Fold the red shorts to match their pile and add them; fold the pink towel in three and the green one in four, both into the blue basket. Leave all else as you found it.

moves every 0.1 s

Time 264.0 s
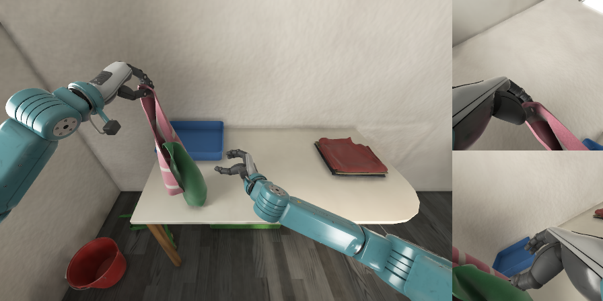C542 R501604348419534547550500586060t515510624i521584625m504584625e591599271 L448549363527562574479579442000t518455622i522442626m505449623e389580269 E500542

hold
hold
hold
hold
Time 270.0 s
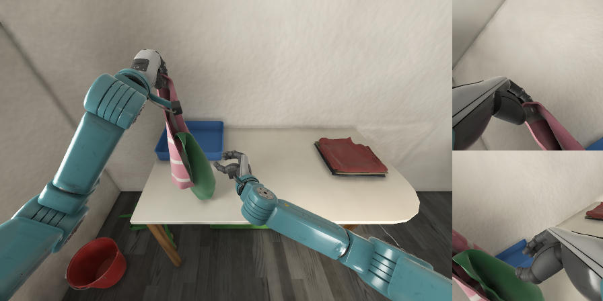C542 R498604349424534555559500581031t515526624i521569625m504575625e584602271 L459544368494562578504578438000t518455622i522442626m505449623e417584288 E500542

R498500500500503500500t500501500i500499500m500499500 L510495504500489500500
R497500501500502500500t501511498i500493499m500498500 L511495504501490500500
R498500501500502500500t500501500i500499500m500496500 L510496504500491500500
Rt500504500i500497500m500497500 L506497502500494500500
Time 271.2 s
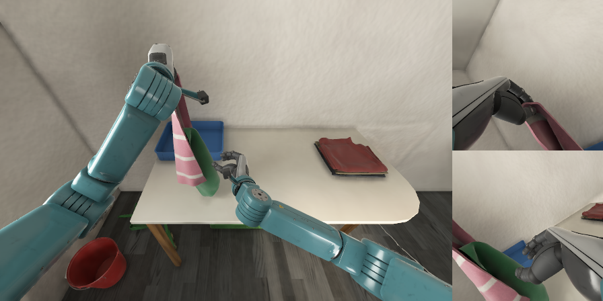C542 R497604349426534558562500578030t515525624i521569625m504570625e580603271 L463542370481562576514579440000t518455622i523442626m505449623e428581293 E500542

hold
hold
hold
hold
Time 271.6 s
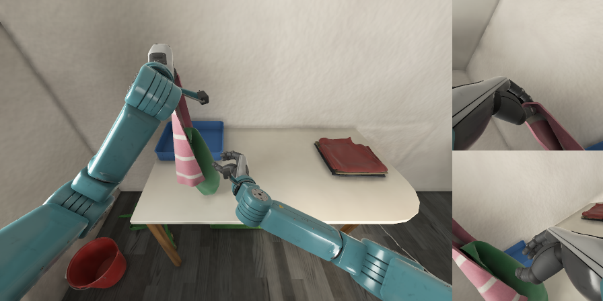C542 R497604349426534558562500578030t515525624i521569625m504570625e580603271 L463542370481562576514579440000t518455622i522442626m505449623e428581293 E500542

hold
hold
hold
hold
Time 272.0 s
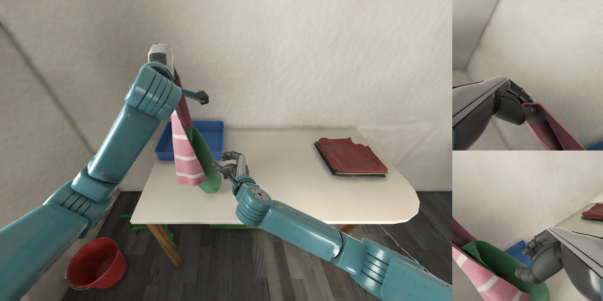C542 R497604349426534558562500578030t515525624i521569625m504570625e580603271 L463542370481562576514579440000t518455622i523442626m505449623e428581293 E500542

hold
hold
hold
hold
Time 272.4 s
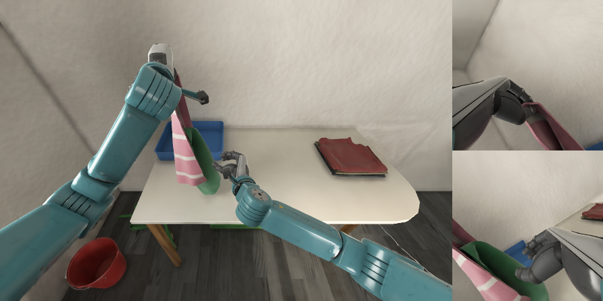C542 R497604349426534558562500578030t515525624i521569625m504570625e580603271 L463542370481562576514579440000t518455622i522442626m505449623e428581293 E500542

hold
hold
hold
hold
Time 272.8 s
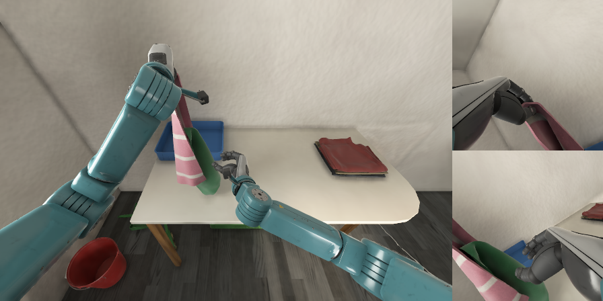C542 R497604349426534558562500578030t515525624i521569625m504570625e580603271 L463542370481562576514579440000t518455622i522442626m505449623e428581293 E500542

hold
hold
hold
hold
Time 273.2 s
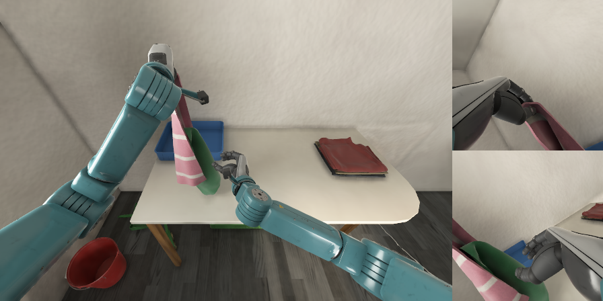C542 R497604349426534558562500578030t515525624i521569625m504570625e580603271 L463542370481562576514579440000t518455622i522442626m505449623e428581293 E500542

hold
hold
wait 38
R503503510500494500500t500495500i500505500m500505500
R506506520500487500500t500496500i500504500m500503500e521484512
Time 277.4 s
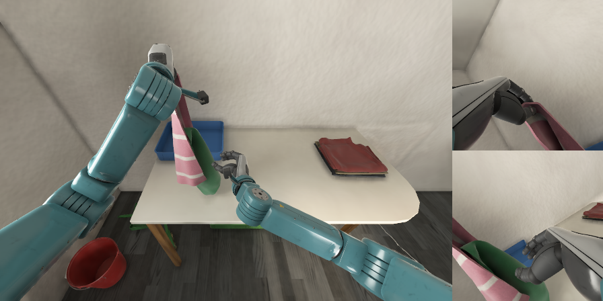C542 R497605350425534556560500580032t515524624i521570625m504571625e582602271 L463542370481562576514579440000t518455622i522442626m505449623e428581293 E500542

R508507524500484500500t500492500i500508500m500508500e524479515
R508507524500484500500t500497500i500502500m500502500e521479514
R508506523500484500500t500493500i500506500m500506500e517478515
R507507523500484500500t500498500i500502500m500502500e513476517
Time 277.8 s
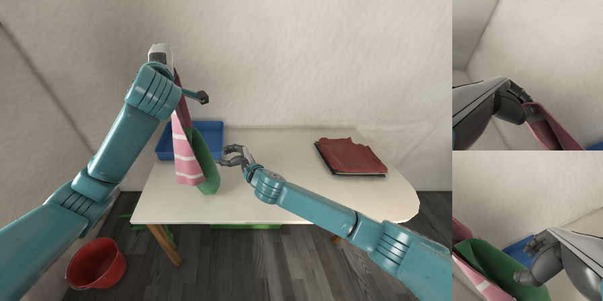C542 R500608359414534537540500592045t515517624i521576625m504577625e590594277 L463541370481562576514579440000t518455622i522442626m505449623e428581293 E500542

R508507524500484500500t500493500i500507500m500507500
R508507524500484500500t500498500i500502500m500502500 L500500501
R507507524500484500500t501493500i500506500m500506500
R507506523500486500500t501489500i500510500m500510500
